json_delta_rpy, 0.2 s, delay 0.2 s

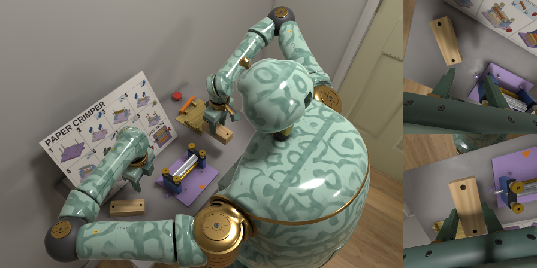R 361 -157 141, 1 -2 -100, 3 100 -2, 43. L 423 165 124, 0 0 -100, 24 -97 0, 55. Base. Camera -38 448 996, 39 -50 -78, -78 -62 1

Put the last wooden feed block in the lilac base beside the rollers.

{"right": {"position": {"x": -9.8, "y": 27.5, "z": 7.0}, "rotation": {"roll": -1.4, "pitch": -0.3, "yaw": 14.1}, "grip": 0.29}, "left": {"position": {"x": 6.0, "y": 23.5, "z": -20.9}, "rotation": {"roll": 0.2, "pitch": -0.3, "yaw": 9.3}, "grip": 0.52}}
